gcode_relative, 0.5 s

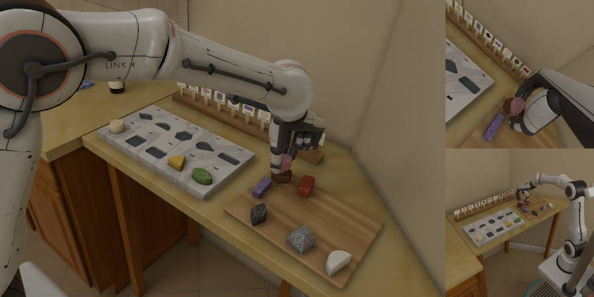R 702 -135 89, 0 -1 -100, 99 12 0, 54, tips 22 29 177, 34 104 178, 9 104 178, -14 61 79, -31 60 72. Base. Camera 56 -392 604, 67 46 -58, 59 -81 4

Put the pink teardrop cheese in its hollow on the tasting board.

G91 G1 X-1.5 Y64.2 Z0.1 A0.3 B0.0 C20.8 S39.7
